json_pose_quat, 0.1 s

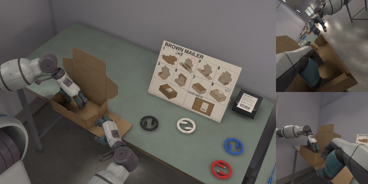R 523 -185 867, 12 71 -69, 72 42 56, 43, tips 21 26 153, 29 90 154, 6 90 155. L 633 51 824, 14 -2 -99, 0 100 -2, 56, tips 21 -19 153, 29 -96 155, 6 -96 154. Base. Camera -149 -772 2053, 60 34 -72, 53 -85 3
{"right": {"position": [0.523, -0.185, 0.867], "rotation": [0.101, -0.381, -0.838, -0.378], "gripper": 0.043, "thumb": [0.021, 0.026, 0.153], "index": [0.029, 0.090, 0.154], "middle": [0.006, 0.090, 0.155]}, "left": {"position": [0.633, 0.051, 0.824], "rotation": [0.072, -0.003, 0.997, -0.011], "gripper": 0.056, "thumb": [0.021, -0.019, 0.153], "index": [0.029, -0.096, 0.155], "middle": [0.006, -0.096, 0.154]}, "base": [0.000, 0.000, 0.000]}

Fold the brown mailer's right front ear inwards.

{"right": {"position": [0.499, -0.194, 0.859], "rotation": [0.130, -0.419, -0.786, -0.435], "gripper": 0.061, "thumb": [0.021, 0.017, 0.153], "index": [0.029, 0.099, 0.154], "middle": [0.006, 0.099, 0.155]}, "left": {"position": [0.634, 0.052, 0.814], "rotation": [0.071, -0.006, 0.997, -0.007], "gripper": 0.054, "thumb": [0.025, -0.022, 0.153], "index": [0.029, -0.097, 0.155]}}
